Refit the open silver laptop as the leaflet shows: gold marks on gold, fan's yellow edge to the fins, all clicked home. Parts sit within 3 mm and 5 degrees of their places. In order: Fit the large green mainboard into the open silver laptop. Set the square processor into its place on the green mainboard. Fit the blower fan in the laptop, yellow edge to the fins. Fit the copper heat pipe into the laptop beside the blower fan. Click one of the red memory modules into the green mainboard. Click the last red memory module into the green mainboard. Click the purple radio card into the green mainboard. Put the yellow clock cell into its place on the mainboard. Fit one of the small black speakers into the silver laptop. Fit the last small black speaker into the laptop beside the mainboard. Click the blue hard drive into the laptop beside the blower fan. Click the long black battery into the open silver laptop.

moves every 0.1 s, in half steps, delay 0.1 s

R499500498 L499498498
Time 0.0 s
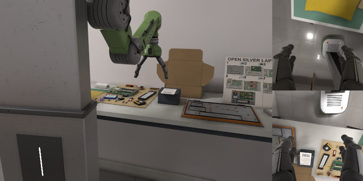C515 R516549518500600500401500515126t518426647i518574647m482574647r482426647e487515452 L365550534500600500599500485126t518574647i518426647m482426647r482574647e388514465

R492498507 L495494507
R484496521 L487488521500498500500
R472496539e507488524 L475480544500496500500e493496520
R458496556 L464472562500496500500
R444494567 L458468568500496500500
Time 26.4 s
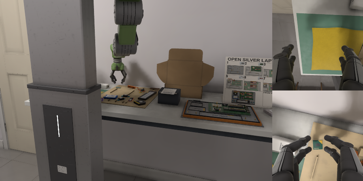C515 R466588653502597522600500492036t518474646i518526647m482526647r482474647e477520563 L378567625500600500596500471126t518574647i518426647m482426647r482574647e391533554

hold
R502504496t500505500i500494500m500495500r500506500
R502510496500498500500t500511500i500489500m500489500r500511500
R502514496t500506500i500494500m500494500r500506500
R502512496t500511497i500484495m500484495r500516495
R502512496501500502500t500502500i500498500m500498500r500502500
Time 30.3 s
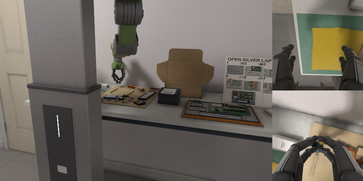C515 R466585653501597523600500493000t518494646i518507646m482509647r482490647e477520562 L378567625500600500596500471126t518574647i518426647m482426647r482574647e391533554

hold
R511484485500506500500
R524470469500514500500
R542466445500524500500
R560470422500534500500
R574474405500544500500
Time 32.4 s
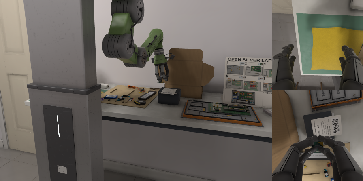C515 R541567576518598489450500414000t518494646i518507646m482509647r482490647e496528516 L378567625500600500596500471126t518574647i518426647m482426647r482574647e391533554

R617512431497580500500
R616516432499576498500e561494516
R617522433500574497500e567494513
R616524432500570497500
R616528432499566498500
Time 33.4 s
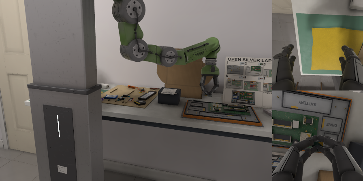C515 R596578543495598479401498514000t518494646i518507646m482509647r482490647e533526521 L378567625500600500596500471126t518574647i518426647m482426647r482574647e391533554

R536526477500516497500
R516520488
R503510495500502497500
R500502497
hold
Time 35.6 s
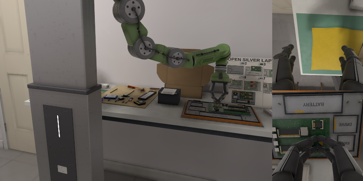C515 R607586536493598480405500530000t518494646i518507646m482509647r482490647e540528520 L378567625500600500596500471126t518574647i518426647m482426647r482574647e391533554

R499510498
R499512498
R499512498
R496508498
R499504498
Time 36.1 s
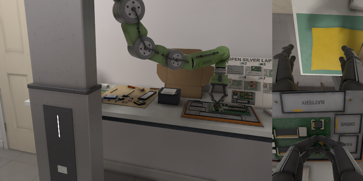C515 R607589536494598480405500530000t518494646i518507646m482509647r482490647e539530520 L378567625500600500596500471126t518574647i518426647m482426647r482574647e391533554

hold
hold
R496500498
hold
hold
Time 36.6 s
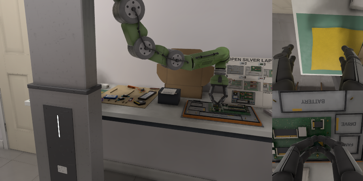C515 R607590536494598480405500530000t518494646i518507646m482509647r482490647e539530520 L378567625500600500596500471126t518574647i518426647m482426647r482574647e391533554

R497498500t500499499i500499499m500498498r500503498
R497496500t500489501i500510501m500508500r500493500
Rt500478501i500522501m500520500r500482500
R499492498t500476501i500525501m500524501r500478500
R499490498
R496486498
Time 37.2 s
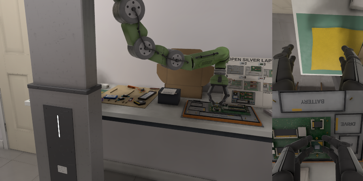C515 R607590536494598480405500530033t518474647i518524647m482524647r482476647e539530520 L378567625500600500596500471126t518574647i518426647m482426647r482574647e391533554

R489474502500498500500
R479464510500492500500
R453460525503480500500
R422460541503468500500
R403462552503456500500
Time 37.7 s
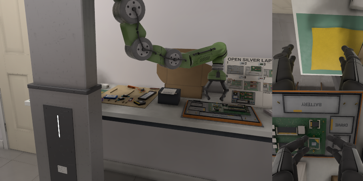C515 R602583539495598480403500524050t518467647i518533647m482533647r482467647e535529520 L378567625500600500596500471126t518574647i518426647m482426647r482574647e391533554

R392464559504448502500
R389468561504440502500
R389472564505434503500
R392476564505428503500
R393480566507426505500
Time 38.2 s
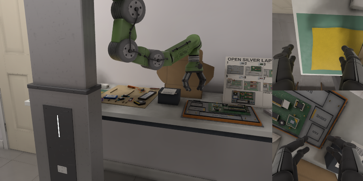C515 R576574554505599484403501476050t518467647i518533647m482533647r482467647e513530519 L378567625500600500596500471126t518574647i518426647m482426647r482574647e391533554

R393486569505422506500
R393490572504420507500
R394494573504420507500
R395496572505420509500
R392502567505420509500
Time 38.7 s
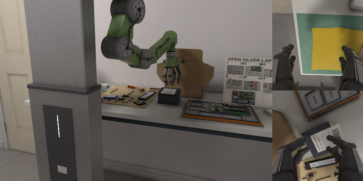C515 R549571573509599493441500419050t518467647i518533647m482533647r482467647e500529517 L378567625500600500596500471126t518574647i518426647m482426647r482574647e391533554

R388504557502422509500
R384514528502424509500
R384522497502428509500
R400530452501432507500
R422534416499438508500
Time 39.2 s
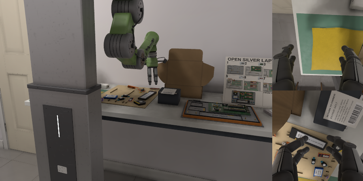C515 R523573585506600499500499400050t518467647i518533647m482533647r482467647e492530513 L378567625500600500596500471126t518574647i518426647m482426647r482574647e391533554

R443538401498448507500
R456538403498456504500e473512402
R468534417498468504500
R475530437498480504500
R484524461
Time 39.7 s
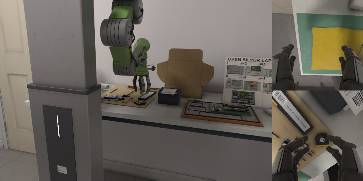C515 R505582562501600501548500412050t518467647i518533647m482533647r482467647e485533488 L378567625500600500596500471126t518574647i518426647m482426647r482574647e391533554

R493520480498496501500
R498512491
hold
hold
hold
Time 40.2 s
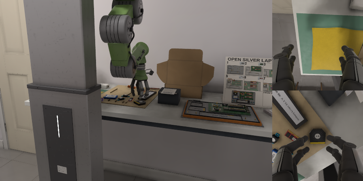C515 R502586557500600500552500415050t518467647i518533647m482533647r482467647e483534483 L378567625500600500596500471126t518574647i518426647m482426647r482574647e391533554

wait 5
R502502499
hold
hold
hold
R500514497
R500528497
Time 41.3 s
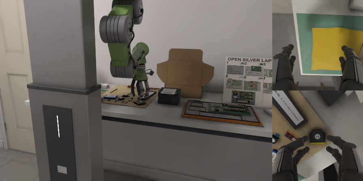C515 R503587557500600500552500415050t518467647i518533647m482533647r482467647e483534483 L378567625500600500596500471126t518574647i518426647m482426647r482574647e391533554

R499532498499500498500
R499526498
R502518499500500500500
R500514497
hold
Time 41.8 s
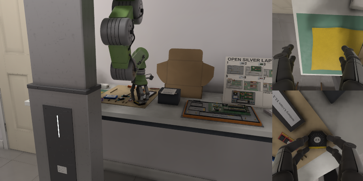C515 R503594557500600499552499415050t518467647i518533647m482533647r482467647e484536483 L378567625500600500596500471126t518574647i518426647m482426647r482574647e391533554

hold
R500502497
hold
Ri500497500m500497500r500503500
Ri500495500m500495500r500505500
R500500497i500499500m500499500
Rr500505500
Rt500501500i500501500r500505500
Rr500505500
Rr500505500
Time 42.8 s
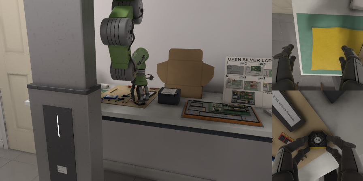C515 R502594557500600499552499415049t518468647i518533647m482532647r482470647e483537483 L378567625500600500596500471126t518574647i518426647m482426647r482574647e391533554

Rr500505500
Rr500506500
Rr500502500
Rt500507499i500490498m500490498r500510498
Rt500514496i500480495m500480495r500519494
Rt500518495i500474492m500474492r500527491
Rr500527490
hold
R500500497
R500498497
R500490497
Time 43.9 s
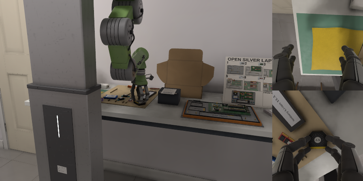C515 R502594557500600499552499415040t518474646i518530646m482530647r482471647e483537483 L378567625500600500596500471126t518574647i518426647m482426647r482574647e391533554

R500482497
R499474498
R499470498
R500468500
R502474499
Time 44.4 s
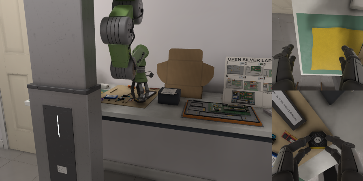C515 R502589557500600499552499415040t518474646i518530646m482530647r482471647e484535483 L378567625500600500596500471126t518574647i518426647m482426647r482574647e391533554

R502482499
R500488497
hold
hold
hold
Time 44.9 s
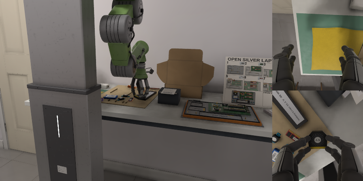C515 R502585557500600499552499415040t518474646i518530646m482530647r482471647e484533483 L378567625500600500596500471126t518574647i518426647m482426647r482574647e391533554

R508484512500510500500
R518470527500524500500
R530460553500544500500
R543460574500562500500
R555460585500578500500
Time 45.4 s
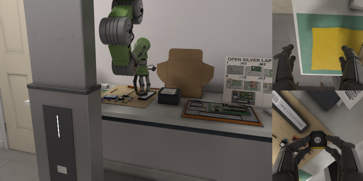C515 R506580563500600499537499407040t518474646i518530646m482530647r482471647e485532491 L378567625500600500596500471126t518574647i518426647m482426647r482574647e391533554

R561464580502586499500
R568468557502590499500e534502579
R579474530502590499500e531496558 L500498497
R584480499502590499500
R584482475502590499500
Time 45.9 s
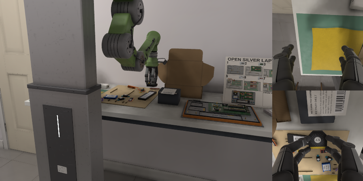C515 R523571580499600499462499408040t518474646i518530646m482530647r482471647e494531513 L378568625500600500596500471126t518574647i518426647m482426647r482574647e391533554

R581488456502590499500e519496497
R578492446499590498500
R575496437499590498500
R575500430499588498500e513504484
R584500422499588498500e515500484
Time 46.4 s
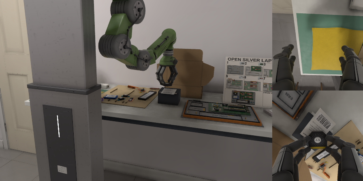C515 R542569571499600500409499458040t518474646i518530646m482530647r482471647e499531513 L378567625500600500596500471126t518574647i518426647m482426647r482574647e391533554

R590504417499584498500e522498489
R598510421499564498500e532496494
R600518429499540498500e543498500
R597536456499520498500e553508510
R588554482
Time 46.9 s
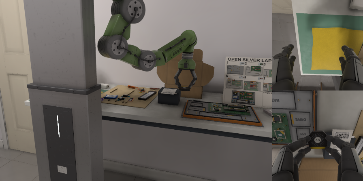C515 R568571549499600500404499528040t518474646i518530646m482530647r482471647e506530510 L378567625500600500596500471126t518574647i518426647m482426647r482574647e391533554

R565560502
R540556510
R518544508
R504530505
R498514501
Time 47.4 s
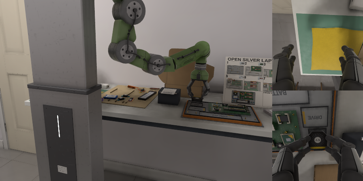C515 R583585548499600499405499532040t518474646i518530646m482530647r482471647e516536513 L378567625500600500596500471126t518574647i518426647m482426647r482574647e391533554

hold
hold
hold
hold
hold
hold
